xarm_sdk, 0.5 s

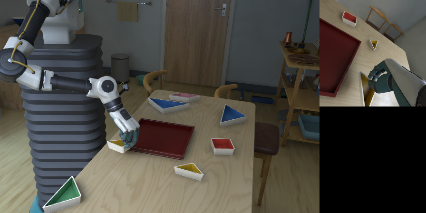R 286 -433 832, -10 6 -99, 84 -53 -11, 0, tips 15 40 124, 23 54 125, 6 52 125, -10 41 58, -21 41 52. Base. Camera 330 -1400 1413, 6 91 -41, 100 -6 3
arm.set_servo_cartesian([286.1, -433.1, 832.4, -173.6, 0.2, 57.9])
arm.set_gripper_position(0)
arm.move_thumb(15.3, 39.8, 124.1)
arm.move_index(23.4, 53.5, 125.0)
arm.move_middle(5.6, 52.2, 124.9)
arm.move_ring(-9.6, 40.7, 57.5)
arm.move_little(-21.5, 40.7, 51.5)
base.move(0.0, 0.0, 0.0)

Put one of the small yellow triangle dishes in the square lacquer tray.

arm.set_servo_cartesian([314.8, -321.0, 832.2, -173.2, 0.0, 99.0])
arm.move_thumb(17.2, 62.0, 114.8)
arm.move_index(21.9, 44.5, 120.6)
arm.move_middle(5.2, 42.7, 119.7)
arm.move_ring(-10.6, 43.4, 55.5)
arm.move_little(-21.6, 41.9, 51.2)
base.move(-0.1, 0.0, 0.0)
